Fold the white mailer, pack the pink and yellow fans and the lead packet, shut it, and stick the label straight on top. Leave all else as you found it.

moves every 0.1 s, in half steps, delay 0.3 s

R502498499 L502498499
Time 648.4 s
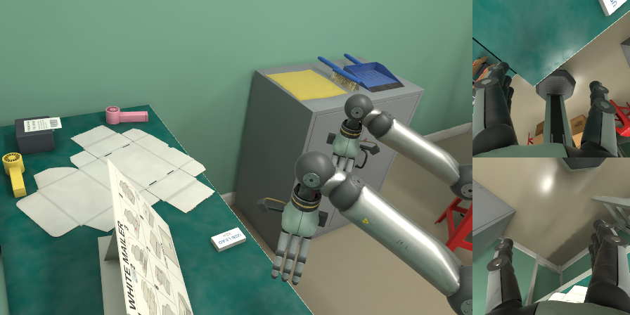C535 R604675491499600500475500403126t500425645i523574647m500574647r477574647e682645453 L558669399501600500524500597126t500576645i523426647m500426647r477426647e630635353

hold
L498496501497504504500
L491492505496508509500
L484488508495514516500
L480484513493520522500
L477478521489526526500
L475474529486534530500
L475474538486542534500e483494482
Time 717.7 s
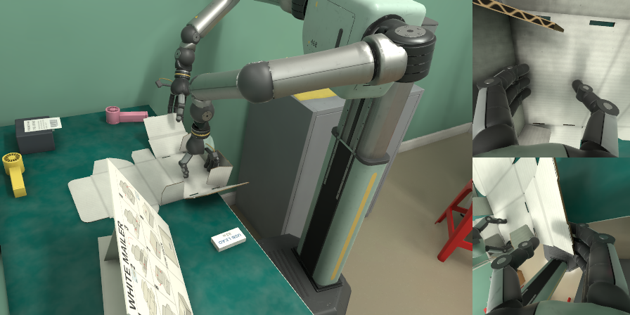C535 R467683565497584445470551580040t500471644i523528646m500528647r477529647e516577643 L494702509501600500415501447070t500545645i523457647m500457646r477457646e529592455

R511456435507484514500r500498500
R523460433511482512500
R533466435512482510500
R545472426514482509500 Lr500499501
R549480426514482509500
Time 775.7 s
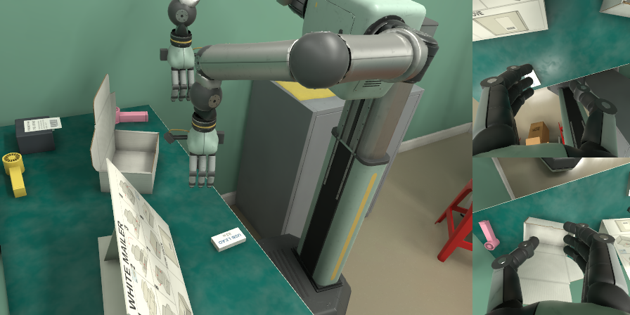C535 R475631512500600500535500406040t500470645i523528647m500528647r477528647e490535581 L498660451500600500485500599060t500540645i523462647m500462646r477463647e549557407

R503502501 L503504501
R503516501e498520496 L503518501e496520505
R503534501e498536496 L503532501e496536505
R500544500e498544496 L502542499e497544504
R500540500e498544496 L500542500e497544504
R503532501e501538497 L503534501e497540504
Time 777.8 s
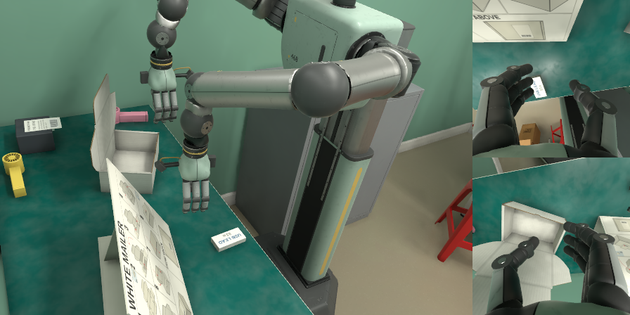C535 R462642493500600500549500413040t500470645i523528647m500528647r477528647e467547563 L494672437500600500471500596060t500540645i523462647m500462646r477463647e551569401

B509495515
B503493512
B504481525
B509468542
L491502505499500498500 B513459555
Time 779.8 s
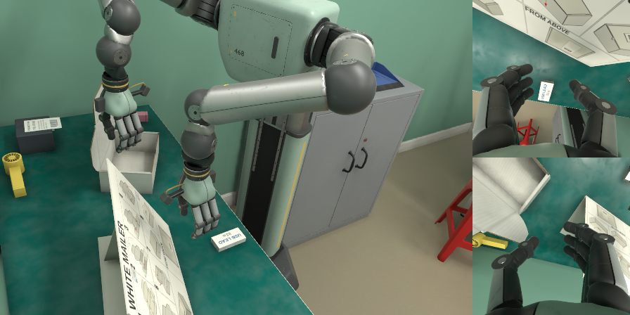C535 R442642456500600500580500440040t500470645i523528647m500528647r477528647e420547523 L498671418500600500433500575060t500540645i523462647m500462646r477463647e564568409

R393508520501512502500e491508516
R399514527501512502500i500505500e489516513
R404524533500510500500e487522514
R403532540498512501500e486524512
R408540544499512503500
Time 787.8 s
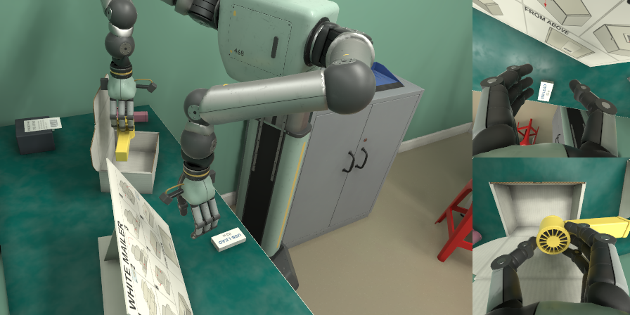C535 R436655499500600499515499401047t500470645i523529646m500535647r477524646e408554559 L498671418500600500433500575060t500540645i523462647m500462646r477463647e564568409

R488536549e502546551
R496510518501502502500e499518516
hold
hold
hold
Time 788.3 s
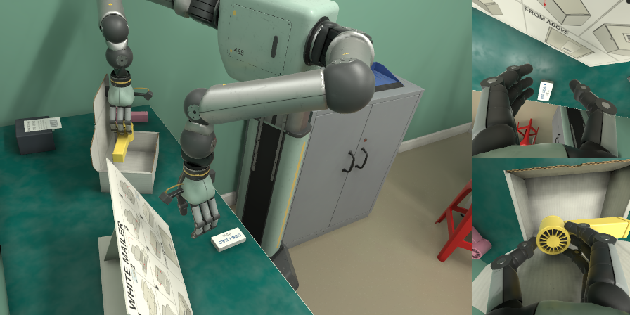C535 R430669517501600499509499400047t500470645i523529646m500535647r477523646e406569579 L498671419500600500433500575060t500540645i523462647m500462646r477463647e564568409

hold
hold
R501498502
hold
hold
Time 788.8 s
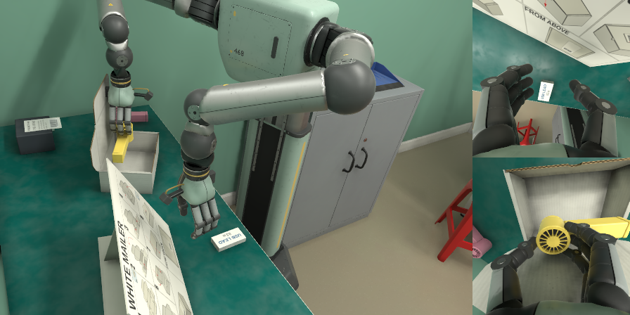C535 R431669516500600500509500400047t500470645i523529646m500535647r477523646e406569579 L498671418500600500433500575060t500540645i523462647m500462646r477463647e564568409

hold
R504540500
R506580499e491544478
R505588502e492560481
R505576502e496556488 Le500504500
R504554500e498542492
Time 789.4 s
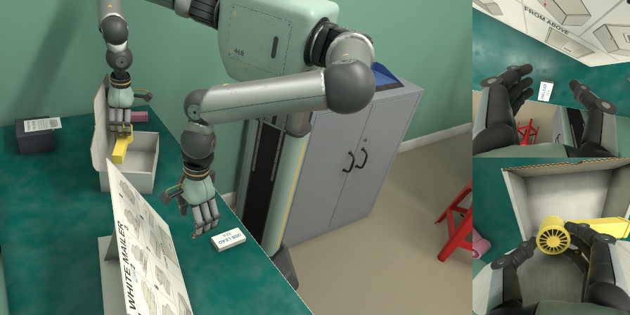C535 R430672516500600500509500400047t500470645i523529646m500535647r477523645e405570577 L498671419500600500433500575060t500540645i523462647m500462646r477463647e564568409

R504536500t500511497i500493499m500489498r500498499
R503516501t500504500i500498500m500496500r500499500
Rt500499500i500501500m500501500r500501500
hold
Rt500499500i500501500m500501500r500501500
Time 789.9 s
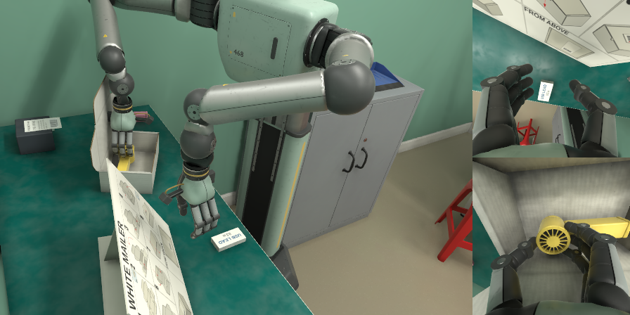C535 R431691516500600501509501400047t500470645i523529646m500535647r477523645e404583573 L498671419500600500433500575060t500540645i523462647m500462646r477463647e565569409

Ri500501500m500501500r500502500
Rt500497500i500503500m500503500r500504500
Rt500492500i500507500m500506500r500510501
Rt500491500r500511501
Rt500494500m500503500r500510501
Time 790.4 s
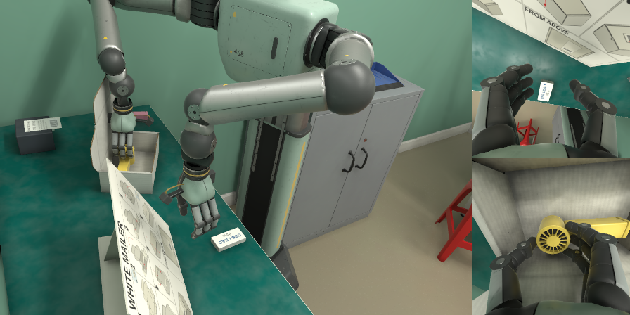C535 R431692516500600500509500400052t500468645i523531647m500537647r477525646e404583574 L498671419500600500433500575060t500540645i523462647m500462646r477463647e565569409

hold
Rm500498500
hold
Rm500497500
Rm500497500
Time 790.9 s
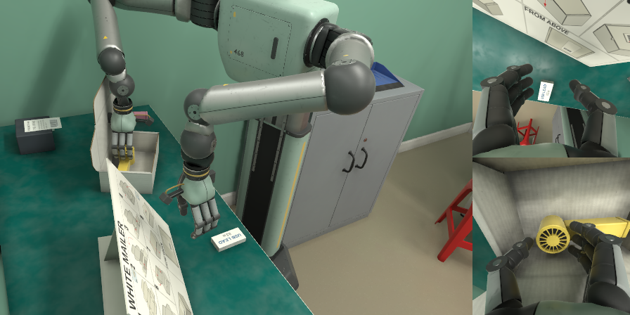C535 R431692516500600500509500400064t500460645i523538647m500542647r477537647e404583574 L498671419500600500433500575060t500540645i523462647m500462646r477463647e564569409

hold
R503494501
R503472501
R503448501
R502438499
R503436501
R503432501500500500500
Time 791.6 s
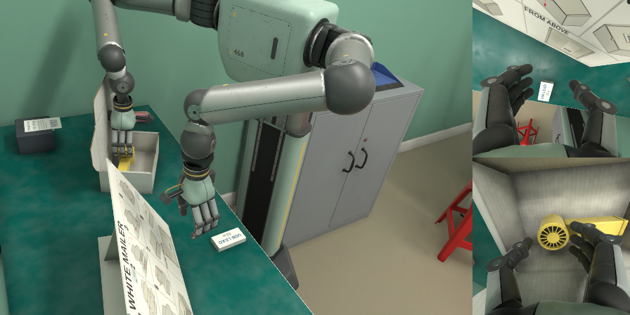C535 R431688516500600500509500400061t500460645i523538647m500539647r477538647e405582575 L498671418501600500433500575060t500540645i523462647m500462646r477463647e564569409

R500434500
R502460499
hold
R503498501
hold
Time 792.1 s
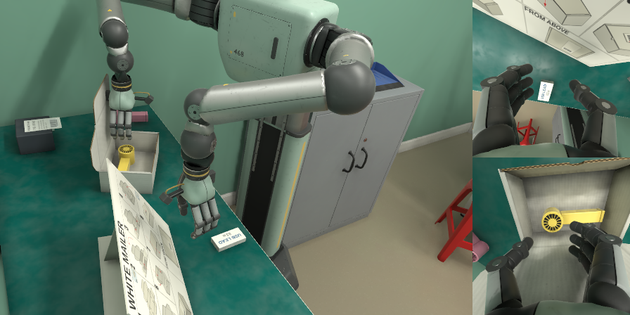C535 R431671516500600499509499400061t500460645i523538647m500539647r477538647e406577580 L498671419500600500433500575060t500540645i523462647m500462646r477463647e564569409

R502498499 L504498500500494500500
R507494492500492500500 L510498502500468500500
R514490484500484500500 L517498502500442500500
R518488479500482500500e494484467 L522500502500428500500
R517488480500482500500 L522500502500428500500e516496496
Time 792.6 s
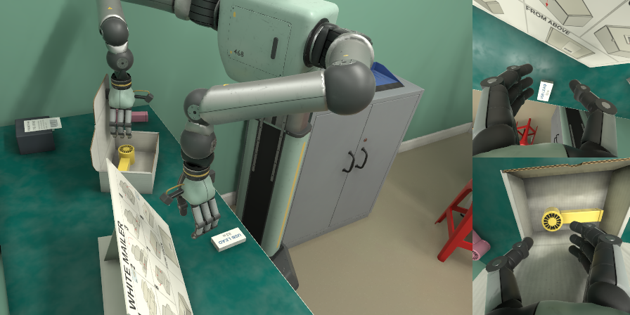C535 R431671516500600500509500400061t500460645i523538647m500539647r477538647e406576580 L498671418501600500432500573060t500540645i523462647m500462646r477463647e565569409

R515488481500480500500 L521500500498426501500e511488499
R516488483500480500500 L520498503498426501500e512498498
R515488481500482500500 L520498503500426500500
R517490480500482500500e499484464 L522500502500426500500
R517488480500482500500e500476466 L522500502500426500500e511494499
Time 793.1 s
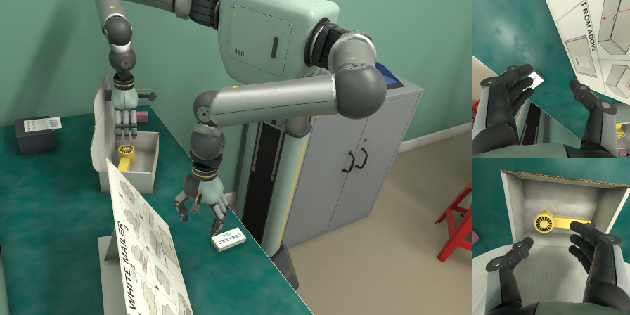C535 R435668510500600500527500404061t500460645i523538647m500539647r477538647e405573573 L503671419500600500401500512060t500540645i523462647m500462646r477463647e569569408

R515488481500482500500e501478468 L521498500500426500500e509488500
R516488483500480500500 L519496501500426500500e511504499
R516488483498480501500 L520500503500426500500e514512497
R515488481498482501500 L520500503500426500500e512508498
R514488479500482500500 L520498503500426500500e513490500
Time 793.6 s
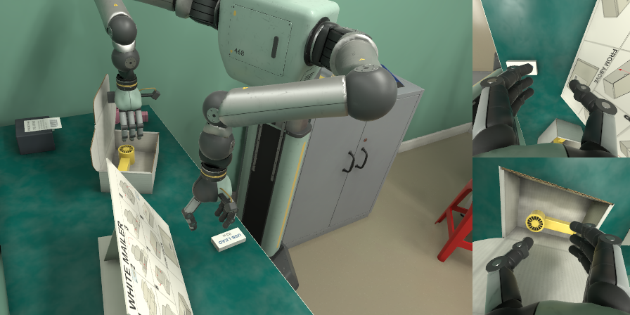C535 R438665505500600500543500410061t500460645i523538647m500539647r477538647e404568565 L508671419500600500416500445060t500540645i523462647m500462646r477463647e574569407

R515488481500482500500 L520498503500428500500e513490500
R516488483500482500500 L519498501500426500500
R517488482500480500500 L519498501500426500500
R517490480500480500500e507480467 L520500503500426500500e514508497
R515488481500482500500e510468468 L520500503500426500500e507490501
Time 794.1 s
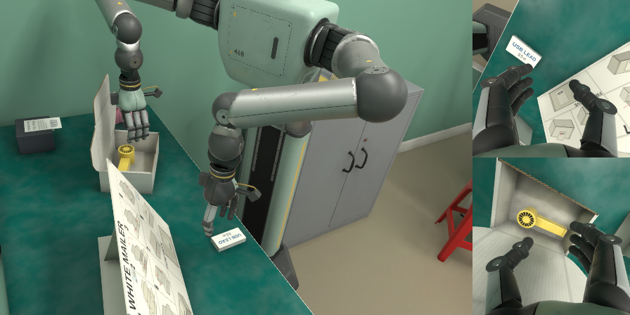C535 R442662499500600500559500419061t500460645i523538647m500539647r477538647e405566558 L513671419500600499471500404060t500540645i523462647m500462646r477463647e578569406

R515488481500482500500e509474470 L520498503500426500500e509490500
R514490484500482500500e507486474 L520498503500428500500e515502499
R513490482500482500500 L520498503500428500500e515510499
R515488481500482500500 L519500501500426500500e515512499
R516488483500482500500 L517500502500432500500e513510500
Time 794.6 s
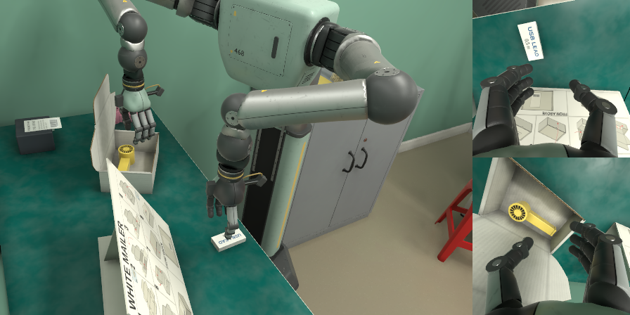C535 R446660494500600500572500431061t500460645i523538647m500539647r477538647e407560549 L518672420500600499540499408060t500540645i523462647m500462646r477463647e583569406

R509492491 L513500502500458500500
R504496498500496500500
hold
L499498503
hold
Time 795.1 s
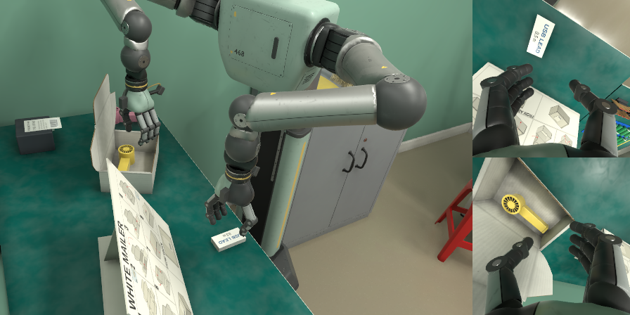C535 R449657490500600500581500441061t500460645i523538647m500539647r477538647e408558544 L522672420500600500581499442060t500540645i523462647m500462646r477463647e587572406

R501500502
R501500502
R499500503 L502498499
hold
R501500502
hold
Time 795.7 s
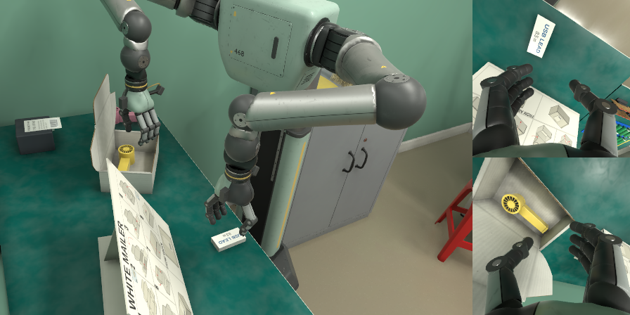C535 R449657490500600500581500442061t500460645i523538647m500539647r477538647e408558544 L521672420500600500581499441060t500540645i523462647m500462646r477463647e587572406

hold
B500502496
B498506485
B497511468
B496516454
B495520443
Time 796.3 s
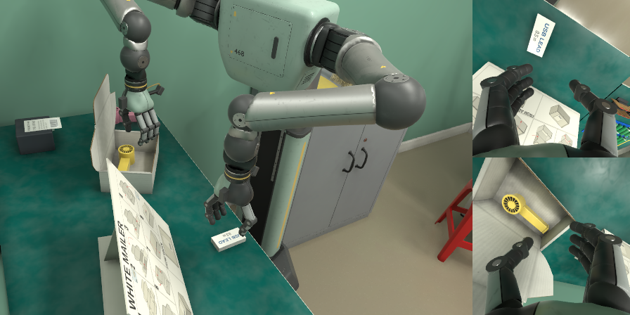C535 R448658490500600500581500441061t500460645i523538647m500539647r477538647e408558544 L521672419501600500580499441060t500540645i523462647m500462646r477463647e587572405

B495523435
B495524432
B495523435
L501500502 B495520442
B496516454
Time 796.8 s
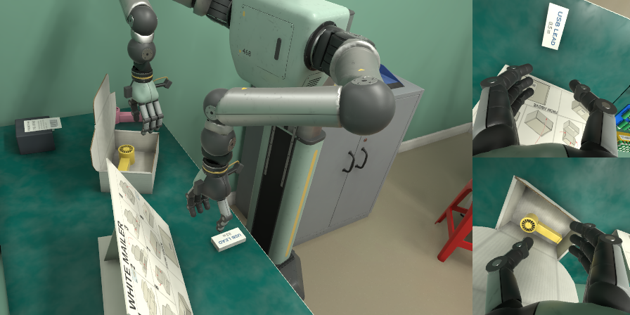C535 R450658507500600500567500426061t500460645i523538647m500539647r477538647e420558566 L506671423500600499567499426060t500540645i523462647m500462646r477463647e571572397

B497511469
B499505485
B498502490
B494503480
B488507464
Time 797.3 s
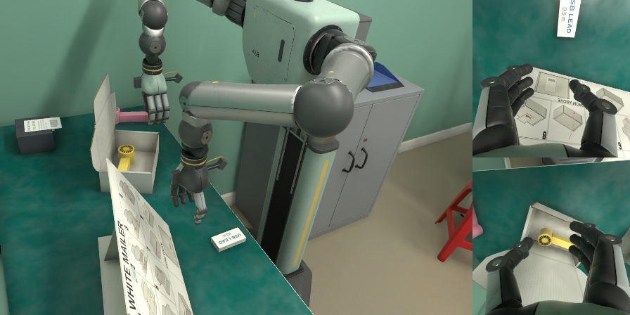C535 R454658521500600500553500416061t500460645i523538647m500539647r477538647e436558586 L495672429500600499553499415060t500540645i523462647m500462646r477463647e551572391

B484510449
B481512440
B479514434
B479514433
B481512437
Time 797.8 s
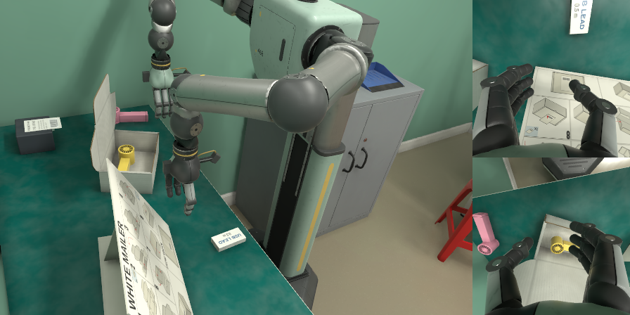C535 R459658535500600500542500409061t500460645i523538647m500539647r477538647e448558599 L489672438500600499542499409060t500540645i523462647m500462646r477463647e542572393

B484510446
B488508459
B493505475
hold
hold
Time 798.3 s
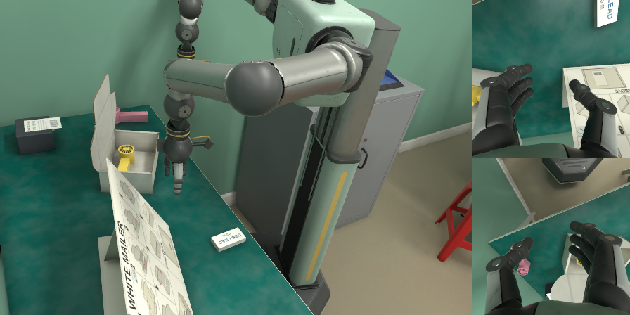C535 R475658558500600500521500402061t500460645i523538647m500539647r477538647e480558624 L482672457500600499520499402060t500540645i523462647m500462646r477463647e522572402

hold
hold
hold
hold
hold
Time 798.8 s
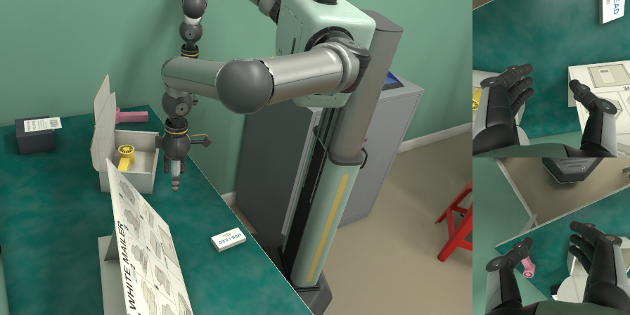C535 R477658561500600500518500402061t500460645i523538647m500539647r477538647e486558627 L481672460500600499517499401060t500540645i523462647m500462646r477463647e519572404

hold
R458506511500472500500i500501500r500501500 L541508478500488500500r500499500
R417514523500446500500t500496500i500504500m500503500r500504500 L582518459500476500500t500502500i500498500m500498500r500497500
R403516526500436500500t500495500i500505500m500504500r500505500 L600520449500472500500
R403516526500436500500e491502487 L598520450500472500500r500498500
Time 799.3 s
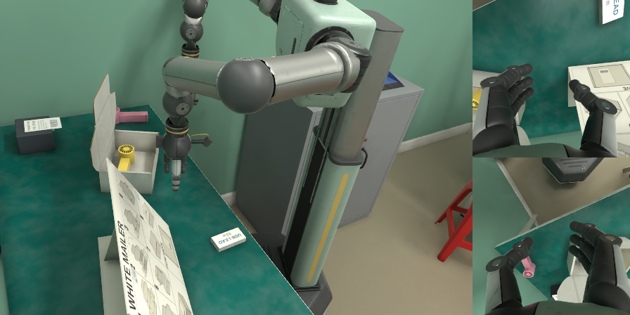C535 R476658561500600500521500402061t500460645i523538647m500539647r477538647e486558628 L482672459500600499518499402060t500540645i523462647m500462646r477463647e519572404

R401518527500436500500e486496473 L598522450502472499500
R400516528501434502500 L596520451502472499500
R400516528501434502500 L596520451500472500500
R403516526500436500500e476520463 L588518456500474500500e599514468
R402516529500434500500e474528459 L556512473500484500500
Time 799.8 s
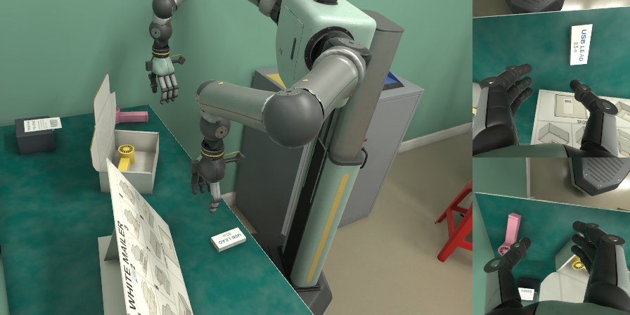C535 R449663568501600500572499431068t500456645i523542647m500542647r477542647e485559626 L508678445500600500544500410063t500541645i523461647m500460646r477460647e539577389

R401518530501434502500e471532450 L519502492
R400520528501436502500e471532441
R400520528500436500500e470540430
R410516527500440500500
R420514524500444500500 L504500500
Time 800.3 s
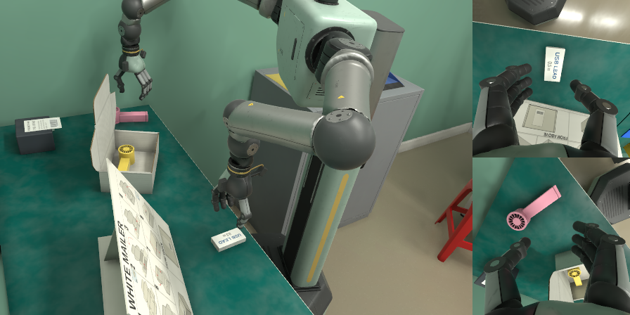C535 R421667576501600500599499485069t500456645i523543647m500542647r477542647e478564615 L523681438499600500557501417063t500541645i523461647m500460646r477460647e560580382

R440506516499458503500
R475500504
R497498504
hold
hold
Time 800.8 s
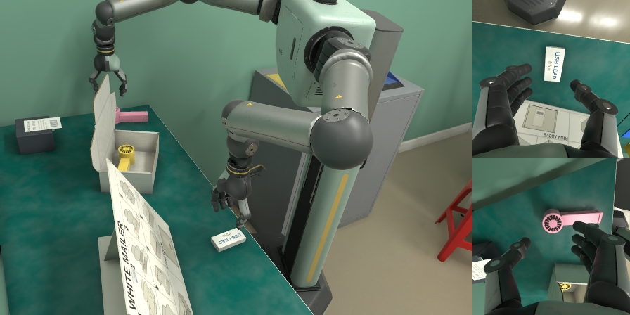C535 R400671581501600500595499532069t500456645i523543647m500542647r477542647e472574594 L522681437500600500556500417063t500541645i523461647m500460646r477460647e560580382

L501498502
hold
R504498503
hold
hold
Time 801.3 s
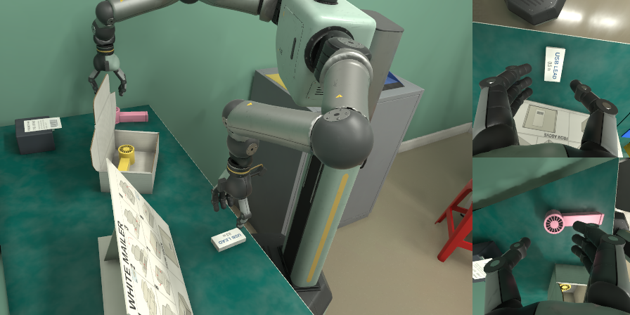C535 R400671581500600500595500532069t500456645i523543647m500542647r477542647e472575593 L523681438500600500556500417063t500541645i523461647m500460646r477460647e560580382

R505504502 L503506501
R507540501500502500500e500542487 L504540495
R509576500500504500500t500502500i500498500m500499500r500499500e498574479 L505576493500502500500t500499500i500501500m500502500r500502500
R506582499t500503500r500498500e500576470 L502578492500504500500t500497500i500502500
R504562500t500501500i500499500r500499500e501558472 L503562496t500499500i500501500m500501500r500501500
R507548501t500504500i500498500m500498500r500498500e503546476 L504548498t500496500i500502500m500501500r500502500
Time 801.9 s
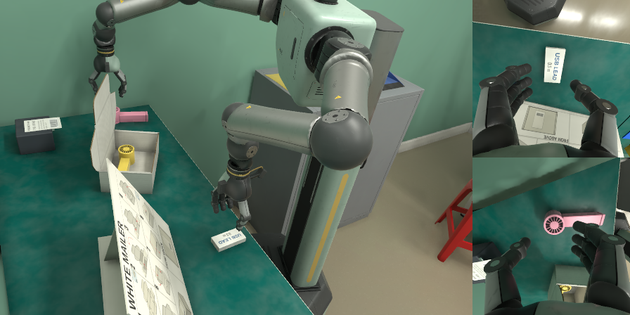C535 R400675581500600500595500531069t500456645i523543647m500542647r477542647e471578593 L523685437500600500556500417063t500541645i523461647m500460646r477460647e560582382

R505534502t500502500e503534476 L503534501t500498500m500502500e497526504
R505518502t500505500i500495500m500495500r500495500 L503516501t500495500i500505500m500505500r500505500
Rt500507500i500492500m500493500r500492500 L504504500t500493500i500508500m500508500r500508500
Rt500510500i500489500m500490500r500489500 Lt500490500i500511500m500511500r500511500
Rt500504500i500498500m500500499r500497500 Lt500498500i500501500m500501500r500501500
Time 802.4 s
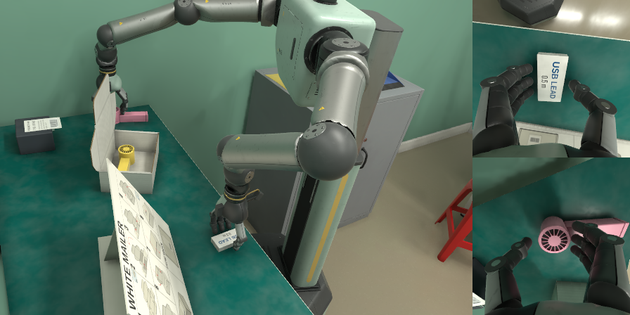C535 R401692581501600500595499530065t500459645i523541647m500541647r477541647e472592588 L523702436500600500555500416059t500539645i523462647m500462646r477462647e556589383

Rt500502499m500499499 Lt500493499i500503499m500503500r500504499
Rt500506498i500500499m500497499r500500499 Lt500501500i500502500r500502500
Rt500516496i500491498m500489498r500492498 L501498502t500500501i500505500m500505500r500505500
Rt500516496r500491498 Lt500501500r500499500
Rt500515497i500492499m500488499r500492499 Lt500496500i500501500m500501500r500501500
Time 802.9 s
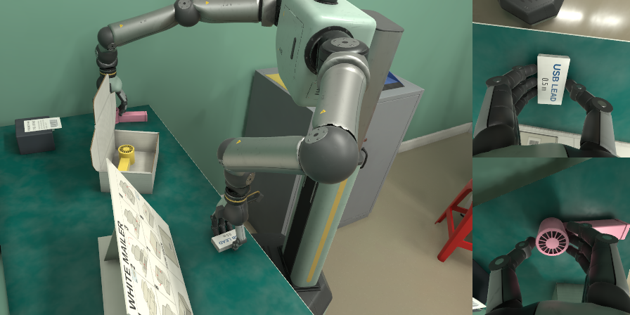C535 R401693581500600500595500530053t500466645i523533647m500537647r477533647e472592587 L523702436500600500555500416045t500532645i523469647m500469646r477469647e557589383

Rt500514497i500494500m500485498r500494500 Lt500488497i500502499m500502499r500504499
Rt500515497 Lt500482495i500505498m500505498r500508498
Rr500495499 Lt500483495i500507498m500507498r500508498
Ri500495499 Lt500484496i500509498m500509498r500510498
hold
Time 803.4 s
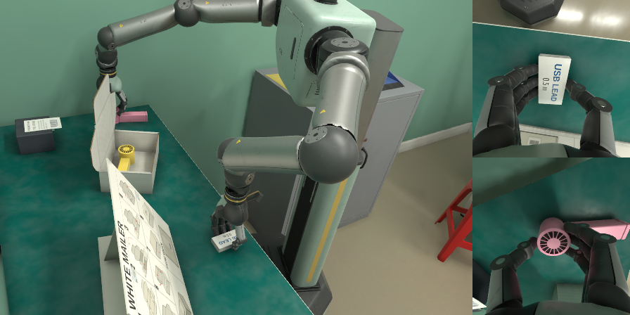C535 R401693581500600500595500530049t500470644i523528646m500536647r477528646e472592587 L523702436500600500555500416042t500531645i523472647m500472647r477471647e557589383

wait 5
R504494500 L501496502
R503482501 L501484502
R504464503500502500500 L503468501
R506434503 L503440501
R509406500500502500500 L502414504
R519400490500510500500 L492406511500506500500
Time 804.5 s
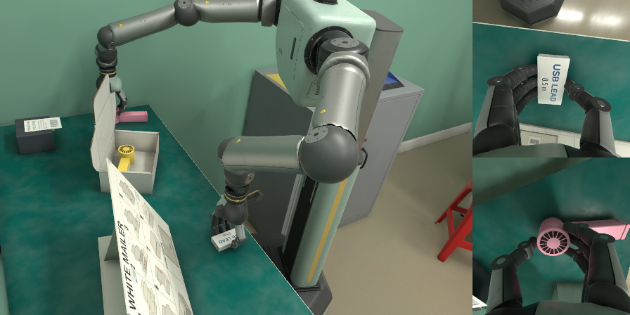C535 R400691581500600500595500530048t500470645i523527646m500536647r477527646e472591588 L523701436500600500555500416040t500529645i523472646m500472646r477472647e557589383

R533408476500524500500 L480412522500514500500
R551434459500540500500 L462430538499524498500
R564454446500552500500e511468537 L444450552499532498500e401466530
R569468438499558498500e509472525 L433464562499536498500e386454542
R572470435499560498500e507470514 L433470565498538501500e389456552
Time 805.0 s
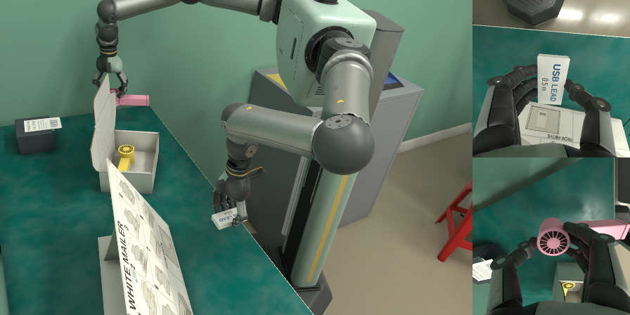C535 R404669578499600500598501521048t500470645i523527646m500536647r477527646e472574599 L521680438499600501551501414039t500529645i523472646m500472646r477472647e560582382

R574474434500562500500e506468503 L435472566500538500500e402466554
R576476430500562500500e503472494 L440474561500534500500e414460559
R573482425499564498500e499476480 L463484538501522502500e450466542
R567490421497568499500e494486467 L489494513
R559504415500568500500e490494451 L502498499
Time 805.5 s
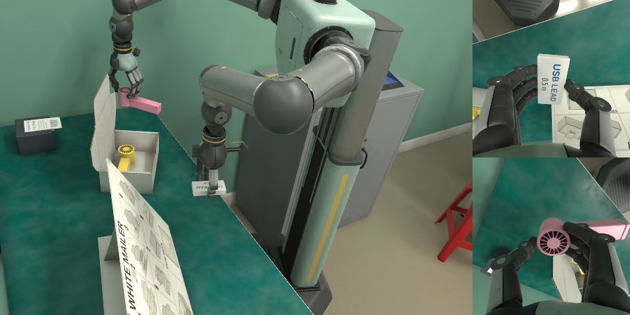C535 R422660561499600500594501467048t500470645i523527646m500536647r477527646e476565607 L504670455500600500519500402039t500529645i523472646m500472646r477472647e533572393

R548514411500566500500e485508438
R539526411499564498500e483526434
R534534410497564499500e484536427
R530538412498562501500e489528420
R527534418498558501500e494524424
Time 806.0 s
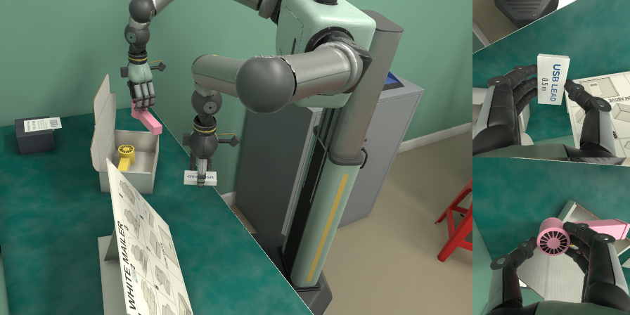C535 R439660539499600501558501419048t500470645i523527646m500536647r477527646e474562598 L499668459500600500510500400039t500529645i523472646m500472646r477472647e527567398

R518520449498536501500
R508504485498512501500
R502498504
hold
hold
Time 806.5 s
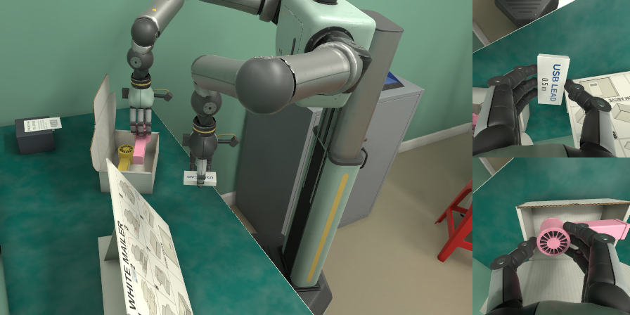C535 R446669517500600501511501401048t500470645i523527646m500536647r477527646e472569580 L498668459500600501510501400039t500529645i523472646m500472646r477472647e527567398

hold
R504540500
R505582502500502500500
R506592503
R503572501
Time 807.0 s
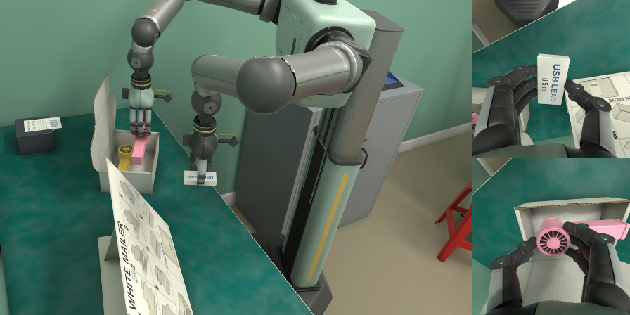C535 R446669518500600500510500400048t500470645i523527646m500536647r477527646e472569581 L499668459500600500510500400039t500529645i523472646m500472646r477472647e527567398

R504554503
R504536503t500511497i500496499m500489498r500497499e500520487
R504516500t500504500i500499500m500496500r500499500
R503504501t500499500i500501500m500501500r500501500
hold
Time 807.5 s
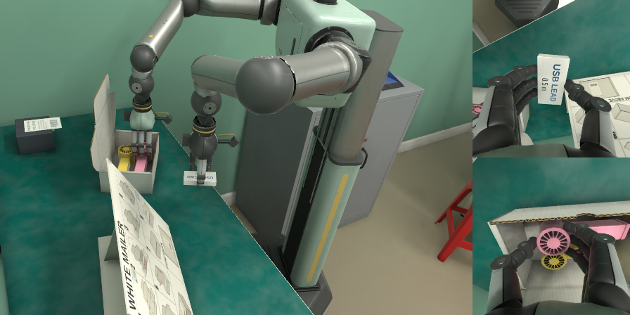C535 R446689517500600501509501400048t500470645i523527646m500536647r477527646e471582577 L498668459500600501510501400039t500529645i523472646m500472646r477472647e527567398

Ri500501500m500501500r500501500
Rt500500499i500501500m500501500r500501500
Rt500497500i500504500m500503500r500504500
Rt500492500i500510500m500507500r500509500
Rt500492500i500508500m500506500
Rt500494500m500503499
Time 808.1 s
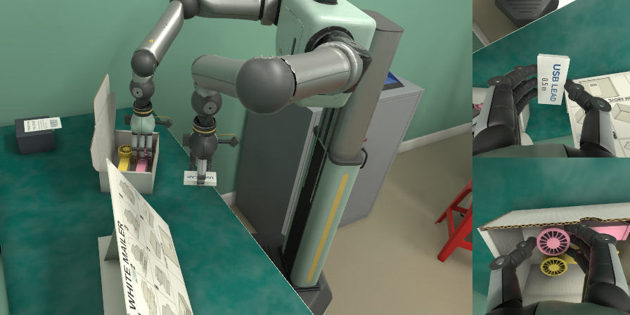C535 R446692517500600500509500400053t500467645i523529646m500538647r477529646e471583576 L499668459500600501510501400039t500529645i523472646m500472646r477472647e527567398

Rt500498500m500499499
hold
Rm500497500 L495498507
L464500526
Rm500496500 L430502548
L412502560
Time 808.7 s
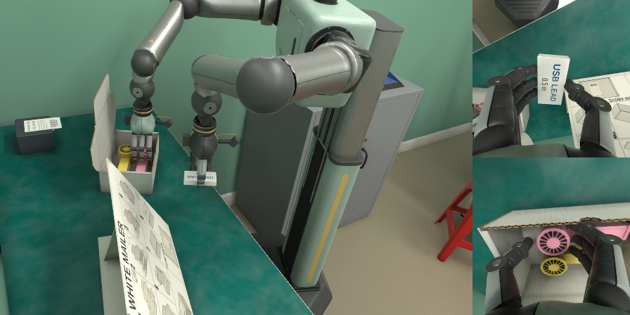C535 R446692517500600500509500400064t500460645i523537646m500542646r477537646e471583576 L499668459500600501510501400039t500529645i523472646m500472646r477472647e527567398

R500492504m500498500 L410502561
R502462504 L414500559500502500500
R504430503t500502500i500499500m500498500r500499500 L415500558e444500577
R502412508497492504500t500505500i500495500m500495500r500495500 L414500559
R499412519492480506500t500508500i500492500m500492500r500492500 L412500560499500503500
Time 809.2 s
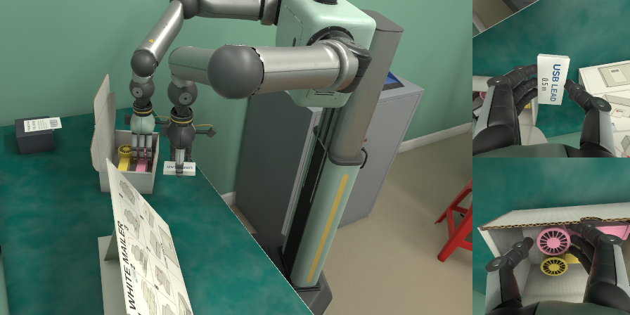C535 R446691517500600500509500400060t500460645i523537646m500539646r477537646e471583577 L480669471500600500510500400039t500529645i523472646m500472646r477472647e512568411

R493428538485462510500t500511500i500489500m500489500r500489500 L414502559
R488440554479444516500t500512500i500488500m500488500r500489500e516456611 L412502560
R488450563476436519500t500512500i500489500m500489500r500489500e526466622 L414502559
R487452561475434520500t500503499i500499500m500499500r500499500e536478624 L421500556
R488454558475436518500t500508498i500497499m500497499r500497499e544488622 L452500532
